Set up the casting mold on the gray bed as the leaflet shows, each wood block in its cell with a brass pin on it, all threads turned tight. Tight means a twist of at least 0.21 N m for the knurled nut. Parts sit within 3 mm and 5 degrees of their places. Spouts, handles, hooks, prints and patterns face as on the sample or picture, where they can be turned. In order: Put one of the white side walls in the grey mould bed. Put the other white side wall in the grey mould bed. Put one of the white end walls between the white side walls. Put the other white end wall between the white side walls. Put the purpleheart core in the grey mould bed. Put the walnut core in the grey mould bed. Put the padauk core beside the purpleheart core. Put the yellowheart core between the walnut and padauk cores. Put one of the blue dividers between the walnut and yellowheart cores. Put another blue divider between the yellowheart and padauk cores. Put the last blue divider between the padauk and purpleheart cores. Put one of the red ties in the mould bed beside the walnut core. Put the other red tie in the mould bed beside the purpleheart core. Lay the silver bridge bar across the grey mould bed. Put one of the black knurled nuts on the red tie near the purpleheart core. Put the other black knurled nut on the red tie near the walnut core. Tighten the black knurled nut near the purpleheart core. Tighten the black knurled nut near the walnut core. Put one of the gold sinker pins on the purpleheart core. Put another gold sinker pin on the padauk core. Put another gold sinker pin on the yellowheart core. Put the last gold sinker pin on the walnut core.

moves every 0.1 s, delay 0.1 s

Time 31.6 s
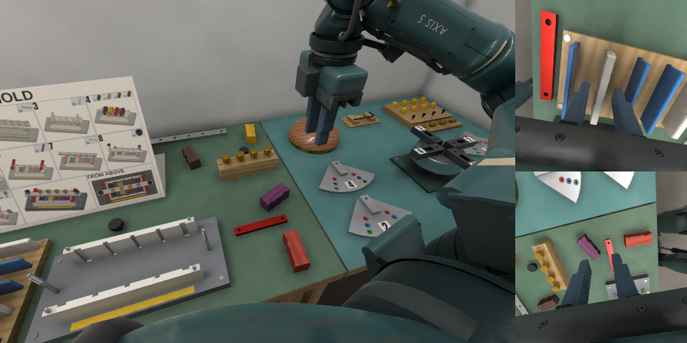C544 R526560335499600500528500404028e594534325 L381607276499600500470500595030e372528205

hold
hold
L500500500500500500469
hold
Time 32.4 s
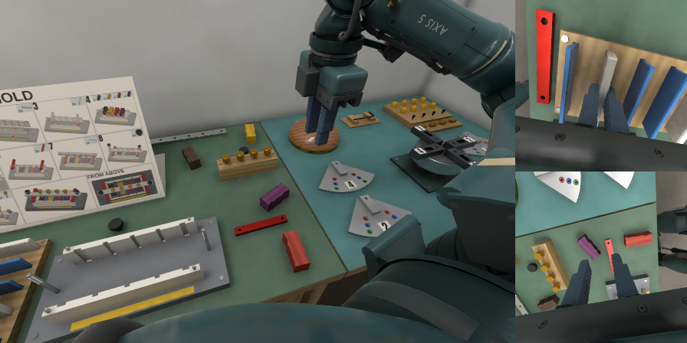C544 R526560335499600500528500404028e594534325 L381609276499600500470500595009e372529205

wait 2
L500493500
L500484500
L501470501500499500500
L504459502500495500500e503485495
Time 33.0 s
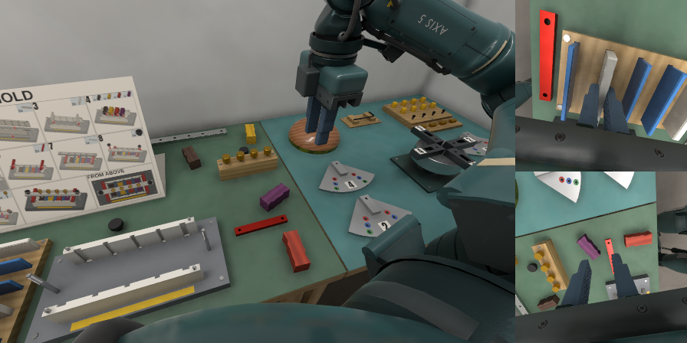C544 R526560335499600500528500404028e594534325 L381606276499600500470500595008e372528204

L512454505500485500500e504480500
L521457507499475500500
L526467510499468500500
L530478512500464500500
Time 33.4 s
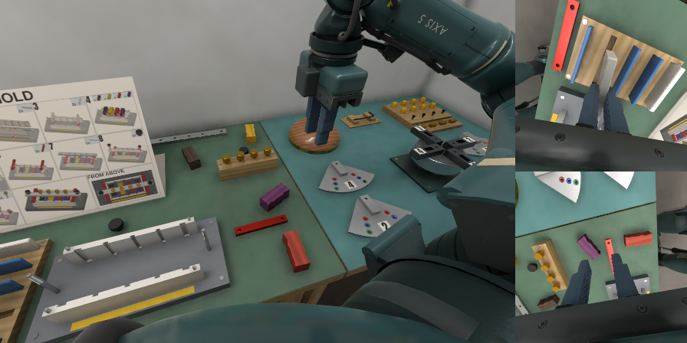C544 R526560335499600500528500404028e594534325 L386587278499600500451500587008e373521204

L531487512500462499500e506484518
L531491512500462499500
L531494512500462500500
L531496512500462500500
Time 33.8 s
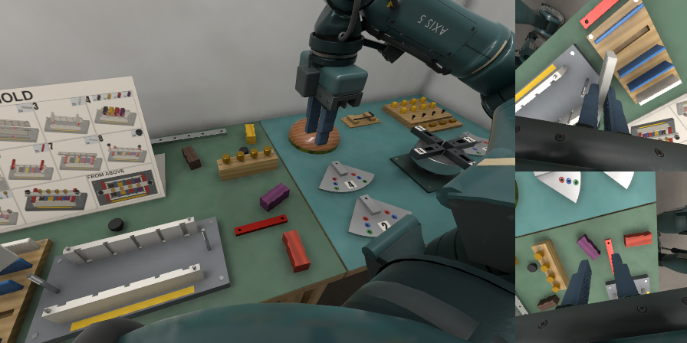C544 R526560335499600500528500404028e594534325 L399580283500600500412500548008e376514212

L531501512500462499500e510487524
L530508512500463499500e510488524
L525518509500468500500
L520527507500475500500
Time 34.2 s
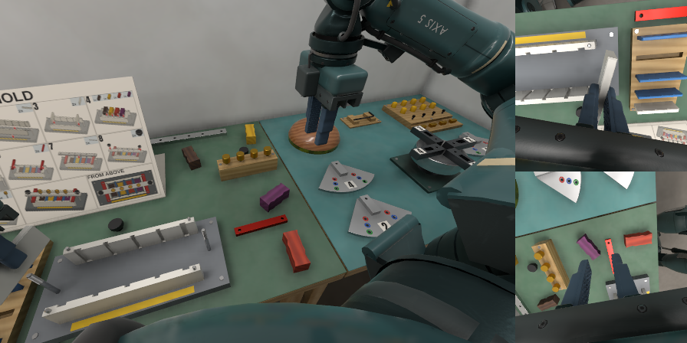C544 R526560335499600500528500404028e594534325 L413581288500600500400500495008e380508222

L511525504500486500500
L504518502500494500500
L501509500
hold
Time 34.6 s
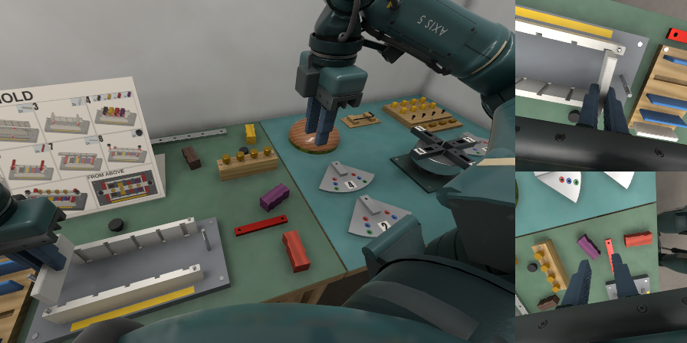C544 R526560335499600500528500404028e594534325 L418591290500600499404500471008e381510230

hold
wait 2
L499502501501500500500
L499505502
L499507501
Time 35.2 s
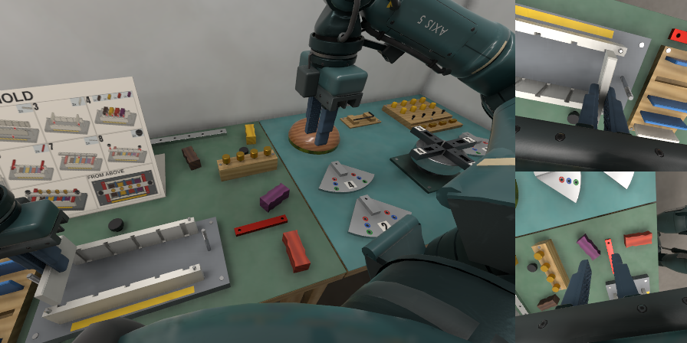C544 R526560335499600500528500404028e594534325 L418592290500600500405500470008e381511230

L500507501500501500500
L500507500
L500506500
hold
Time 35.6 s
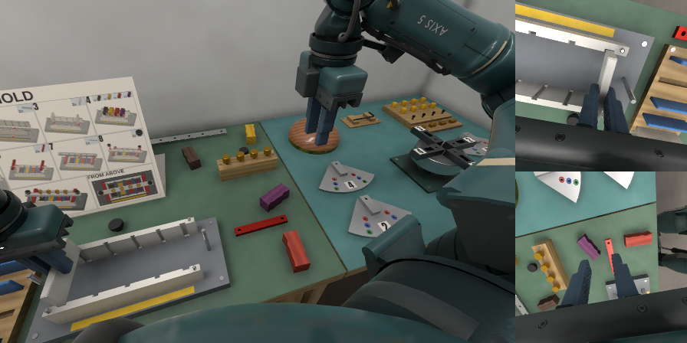C544 R526560335499600500528500404028e595534325 L418594291500600500404500471008e381512231

L500501500
hold
hold
L500505500
L500511500
